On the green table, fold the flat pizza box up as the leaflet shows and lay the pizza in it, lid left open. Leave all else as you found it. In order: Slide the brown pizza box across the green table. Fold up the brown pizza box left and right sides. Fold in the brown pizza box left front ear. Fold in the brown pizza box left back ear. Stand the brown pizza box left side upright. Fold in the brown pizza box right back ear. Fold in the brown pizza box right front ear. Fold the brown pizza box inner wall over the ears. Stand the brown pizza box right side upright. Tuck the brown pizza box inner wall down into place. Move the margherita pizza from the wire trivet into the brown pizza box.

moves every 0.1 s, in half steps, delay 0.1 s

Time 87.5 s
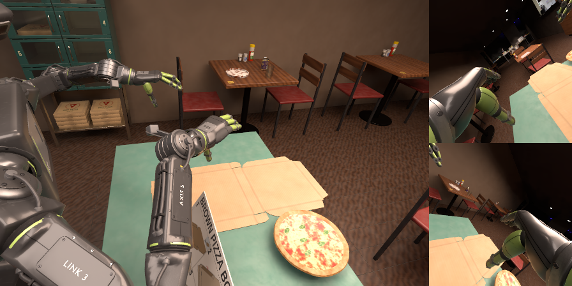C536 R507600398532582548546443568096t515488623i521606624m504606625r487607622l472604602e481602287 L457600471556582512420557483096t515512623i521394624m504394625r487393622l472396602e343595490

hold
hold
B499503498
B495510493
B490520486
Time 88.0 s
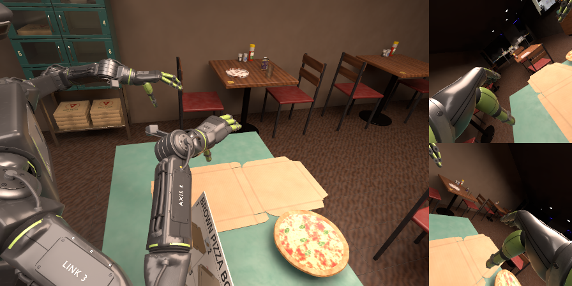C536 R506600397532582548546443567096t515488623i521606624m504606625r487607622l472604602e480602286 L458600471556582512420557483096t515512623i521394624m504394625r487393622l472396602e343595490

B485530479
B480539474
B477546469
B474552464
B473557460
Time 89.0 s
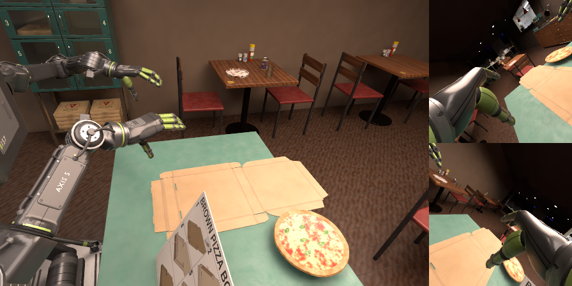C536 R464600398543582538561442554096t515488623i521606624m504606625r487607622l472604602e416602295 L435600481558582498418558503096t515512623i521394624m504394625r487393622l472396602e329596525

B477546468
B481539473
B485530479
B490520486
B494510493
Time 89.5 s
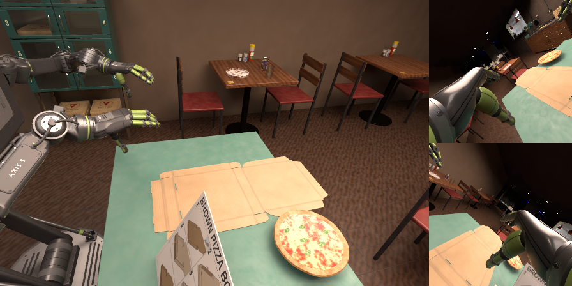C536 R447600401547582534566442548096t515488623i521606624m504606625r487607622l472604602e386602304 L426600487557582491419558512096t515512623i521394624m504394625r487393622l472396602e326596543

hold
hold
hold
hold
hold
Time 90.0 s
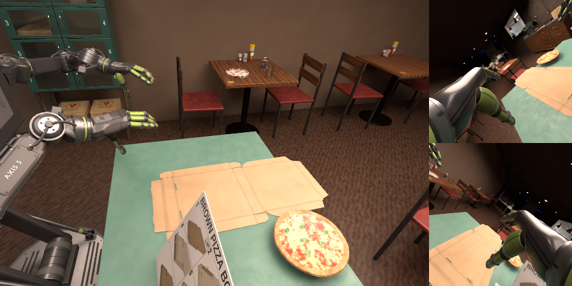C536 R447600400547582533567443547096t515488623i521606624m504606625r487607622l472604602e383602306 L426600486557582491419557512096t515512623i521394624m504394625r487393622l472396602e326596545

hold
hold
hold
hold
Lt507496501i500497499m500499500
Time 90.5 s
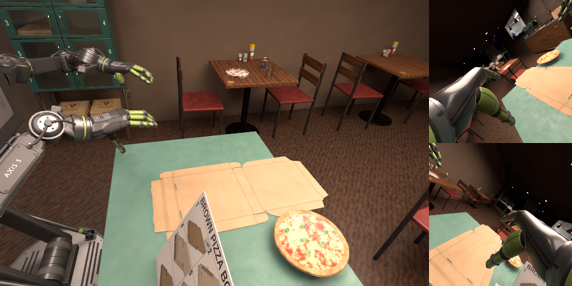C536 R446600401547582533567443547096t515488623i521606624m504606625r487607622l472604602e383602306 L426600487557582491419557512096t515512623i521394624m504394625r487393622l472396602e326595545

Lt537474501i501491496m500491499r500496499
Lt557443487i503475486m500478495r499487495l497496497
Lt549419467i505470479m500462483r497472485l494491493
Lt509414453i504473478m500465480r496470480l490484486
Lt485441465i503485485m501479484l491484485
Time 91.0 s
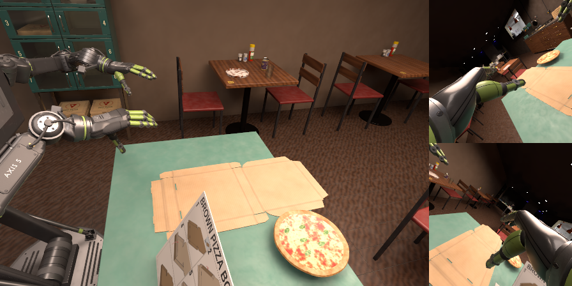C536 R446600401547582533567442547096t515488623i521606624m504606625r487607622l472604602e383602306 L426600487557582491419557512063t580443602i525368609m504361615r485371612l468391599e326595545

Lt480470482m501492492r498490491l494490489
Lt487488493m500497497r499495495
Lt492495498m500497496l499497496
Rt507504501i500503499m500501500 Lm500497496l499497497
Rt537527501i501509496m500509499r500504499 Lt498499500m500500499
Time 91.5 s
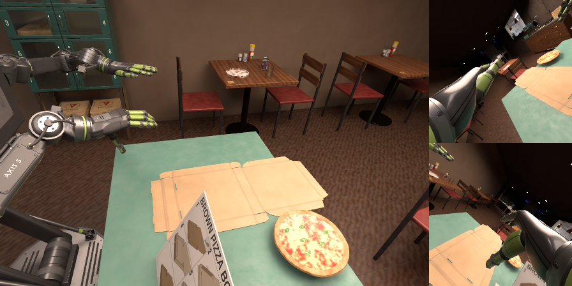C536 R446600401547582533567443547096t515488623i521606624m504606625r487607622l472604602e383602306 L426600486557582491419557512028t556396575i526360601m504347603r483355597l461380588e326595545

Rt557557487i503525486m500522495r499513495l497504497 Ll499498497
Rt549581466i505530479m500538483r496528485l494509493 Ll499498497
Rt509586453i504527478m500535480r496530480l490516486 Lt501500500l500500499
Rt485559465i503515485m501521484r497520484l491516485
Rt479529483m501508492r498510491l494510489 Lt501500500
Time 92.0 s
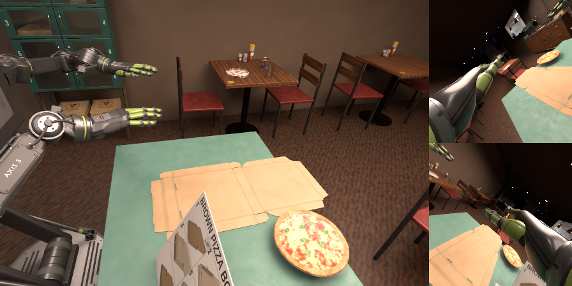C536 R446600401547582533567443547043t576585584i526637604m504649607r484638604l465615594e383602306 L426600486557582491419557512028t556396575i526360601m504347602r483355597l460377585e326595545

Rm500503497r499505495 Lt499500500
Rt493504499m500503496l499503496
R507520496499500503500l499503497 L507516487501500502500t499500500
R522552489494500508500 L522546470500498508500i500497496
R533576484493502511500t499501499l499502497 L533568458502496512500
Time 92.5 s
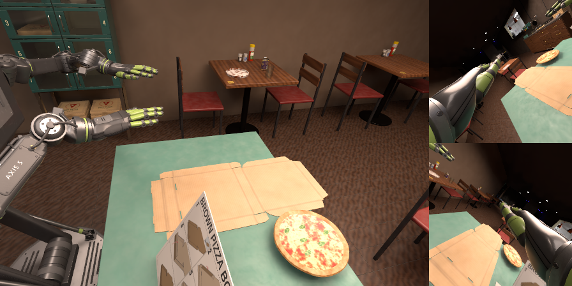C536 R447603400546583533568444548029t556603576i526640601m504653602r482645597l461622587e383602306 L427602485556583492418556512028t555396575i526360601m504347602r483355597l460378585e327596544

R536582482493502511500l499502497 L536572453502496512500
R534580481493500511500l500500499 L536570453502498512500
R533578484493500511500 L534570454502498512500
R533578484491502511500 L532570456502496512500
R533578485491502511500 L532570456502496512500e549530457
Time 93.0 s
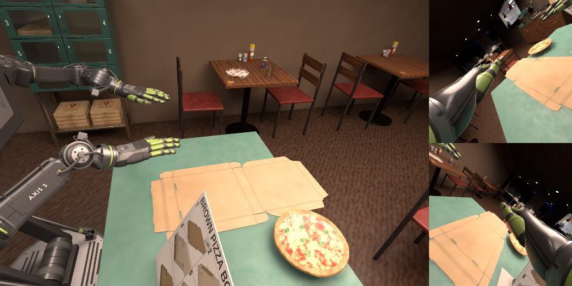C536 R457626396536589526574455551028t556604575i526640601m504654602r482645597l460622585e381607306 L437623473545589494412546510028t555396575i526360601m504347602r483355597l460378585e342607535

R533578485493502511500 L534570456502498512500
R535578485493502511500 L536568455501498510500
R535578485493502511500 L536570455501496510500
R535578485491502511500 L535570458502496512500
R535578485491502511500e520510529 L535568458502498512500
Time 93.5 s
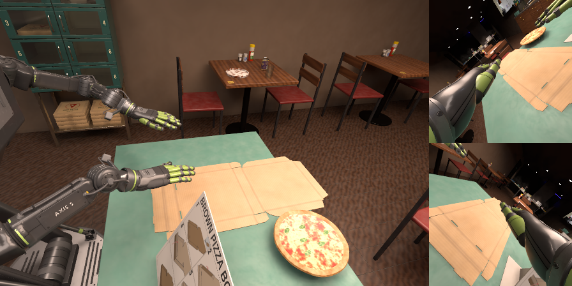C536 R466648391527595519579467553028t556604575i526640601m504654602r482645597l460622585e384612311 L447642461535594496407535508028t555396575i526360601m504347602r483355597l460378585e354616522

R536576487493500511500 L537568457501498510500
R536576487493500511500 L536568455501496510500
R534576489493502511500 L536568455502496512500
R529572493492502509500 L535568458501498510500e536510434
R522568495490502509500 L534566460501498510500
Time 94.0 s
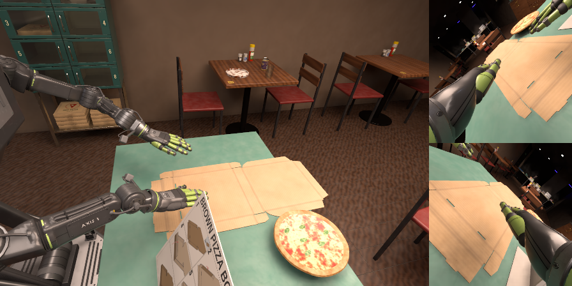C536 R476669387516598512582480554028t556604575i526640601m504654602r482645597l460622585e389615320 L457662449523597499403523506028t555396575i526360601m504347602r483355597l460378585e364622506

R515564502491500511500 L530564468501498510500
R511562507493500511500 L526564475499498511500
R504556507494500506500 L519564486500498513500
R499544504 L513562494502500512500
R496534501 L506554498500500508500
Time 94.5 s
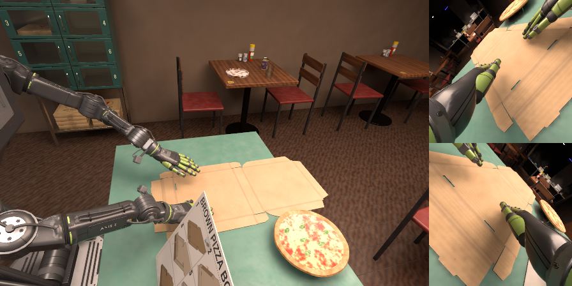C536 R479687387507600505583491555028t556604575i527640601m504654602r482645597l460622585e394620332 L464680442512599500401512505028t555396575i526360601m504347602r483355597l460378585e371623489

R496532501500500500500 L500542500
R496524499 L499534503
R494518500i500502497 L499532504
Rm500497504 L501526502m500500501
Ri500501498m500496505r500499501 Li501498497m500501502
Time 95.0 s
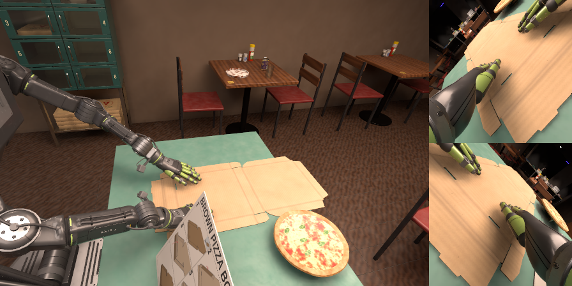C536 R480691387510599507583488555031t556604575i526644597m504656598r482646596l460622585e393623335 L465690441511599499401511505030t555396575i526358599m504345600r483355597l460378585e372625481

Ri501501498 Li501499497
Ri501501498m500494506r500498502 Lm501502502
Rm500494507 Li502499497
R484510501i501500498m500494507r500498503 L485510507i502499497m501503504
R466510504i501501497r501498503 L468508510i502499497m501505506r499501500
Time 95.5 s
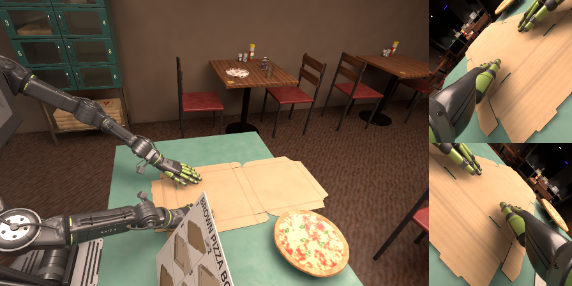C536 R480691388510599507583487555031t556604575i526644597m504656598r482646596l460622585e393623335 L465691441513599499401513505031t555396575i526356597m504344599r483354597l460378585e371626480

R450510507i501501496m501493508 L451508511i502500498e483510541
R436510510i502502495m501492509 L439508513i501503501m500505506r499502502
R428508512496500508500i502502495e479504467 L433508515500500508500i501500498m500507508
R426510513i500499501m502491510 L430508516i500500497r500501501
R422510512m502491510 L424510518i500500497m500508509r501502502
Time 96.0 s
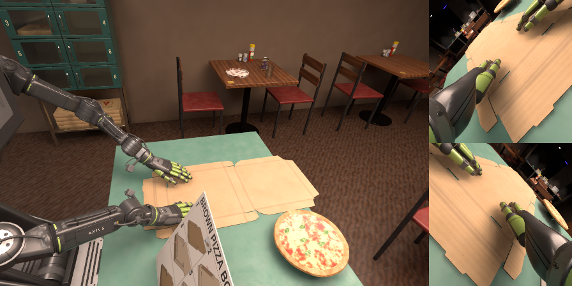C536 R467691390510599507583488554032t556604575i528646591m503656599r482646597l460622585e388624327 L452691444512599500401512505032t555396575i528356594m505343598r482354596l460378585e365630492

R416510514i499498504m503490511 L420510519i499502501m500509510
R412510515496500508500i499498504 L416508518i499501503r500501502
R408510514i500499502m502489512 L412510519i499501504m499510511r500501502e455510550
R404512515m502489512 L408510520m499510511r500502503e452506548
R402512516496500508500m502488512r500498502 L403510520500500508500i500502503m499511512e447506546
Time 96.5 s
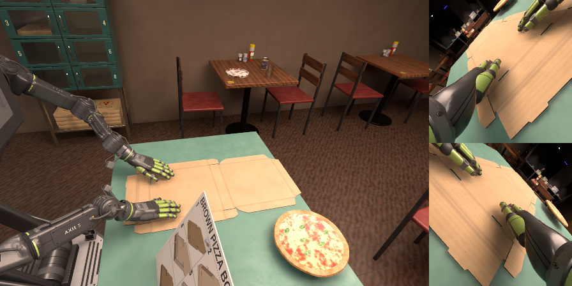C536 R447691394511599507583487554031t556604575i527644596m504655600r483645597l460622585e378628318 L432691448513599500401513505031t555396575i527356595m505344598r482354596l460378585e353635505

R402512514 L403512520i500501502e447506544
R402512514m502488512 L404512522i500501502m500512512
R402512516m502488512 L406512521i500501501m500512513
R404512515m502487513 L405512519499500509500m500513513r501502503
R408512514e471512494 L407512519
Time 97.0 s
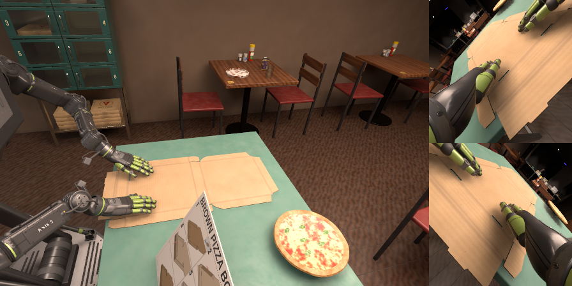C536 R423691398511599507584487553030t556604575i527644596m504655600r482645597l460622585e367633313 L409691452513599500401513506031t555396575i527357597m504345600r482355597l460378585e338637516

R410512514e474512496 L412512519501500510500m500513513
R416512512495500510500m503486514e475512500 L416514518i499501501m499513513r501505505
R419512511e473514502 L419514517i499501502r500502501
R426512511e476514503 L426514517499500511500m499514514r500504504
R432512509496500508500e478514505 L431514515i500500501r500501500
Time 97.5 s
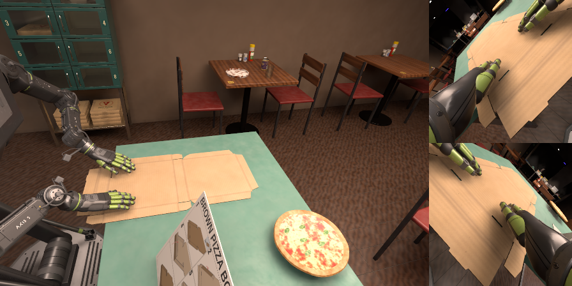C536 R403691402511599507584487553030t556604575i527644596m504655600r482645597l460622585e357636312 L389691456514599500401514507030t555396575i526357597m504345600r483356598l460378585e323636524

R438512509m502485515 L439514513
R445512507 L445514513i500500499m500515514
R459512504495500510500m502485515 L459512511r500502502
R477512501m503484515 Lm500516515
Rm503485515 L489514504i500500499r500502503
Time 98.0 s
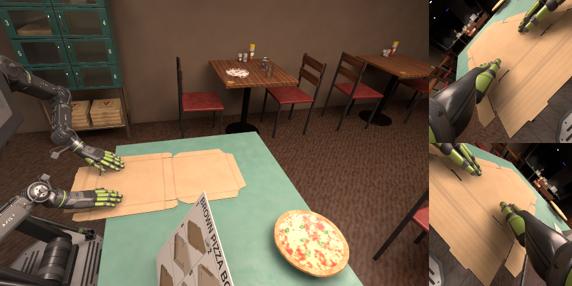C536 R391691404511599507584487552030t556604575i527643597m504655600r482645598l460622585e351639312 L378691458514599499401514507030t555396575i526357598m505346601r483356598l460378585e314633528

Lm499516515
Rm503484515 Lr499502502
R489512499m503485515 L487514504i500499498r499500500
R485512498494496508500 L478514503500496513500
R480514498m503484515 L471514503i501499498m499516516r499501501
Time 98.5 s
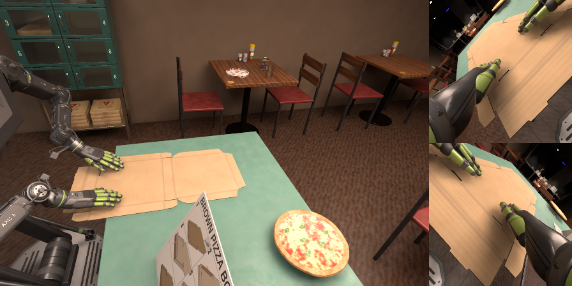C536 R390691404511599507584487552030t556604575i527643597m504655601r482645598l460622585e350640312 L377691458514599499401514507030t555396575i526357598m504346601r482356598l460378585e313633529

R479512498495496510500m503483516 L470514503501494510500i501499497m500517516r500500501
R483502499495496510500 L474504504i501499497
R489490497m503484515 L482488503i501499496m499517516e508490506
R497470499496496508500m502484514r500500499 L497466503499502511500i501497494m499516515r500501500
R504450501497494505500m501486511r500501499 L511446503500506506500i500498497m499514512r500500499
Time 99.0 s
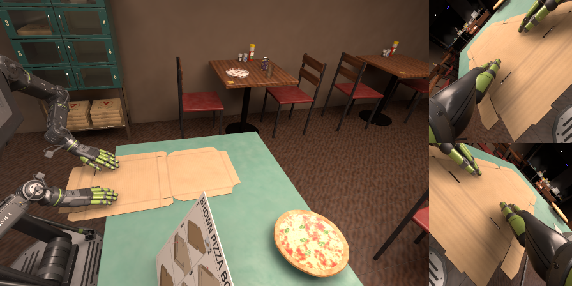C536 R387688404510599507583488555027t556604575i527643597m507649607r483643599l460622585e350639312 L372688458512599500401512505027t555396575i527357597m505352608r482356599l460378585e311633529

R523442507503488501500m499489508 L530442503499514498500i499500501m499510507r500500499
R541446518507478496500m498506496 L550450499498524492500i499502503m500494495r500501500
R553456523508472491500m498512491 L561458500496530489500m500488490r500497496
R558460526509472489500m498511490 L565460501496534487500m501488490
R556460526512472490500m499508492 L563462501496534487500m501492492
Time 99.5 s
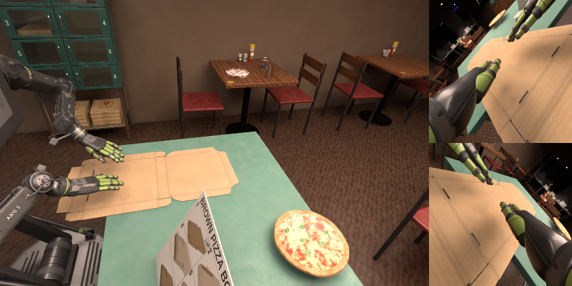C536 R397676408512598512571483568026t556604575i527643597m505646610r482645598l460622585e360633310 L384676458517598495405518524026t555396575i526357597m504354610r483359603l460378585e317625534

R556462524512470490500m500506494 L563464501496532487500m500494494
R541470517508478491500m500504496 L547472502497524490500
R517484507 L521484500
R501494502502498499500 Lm500500499
hold
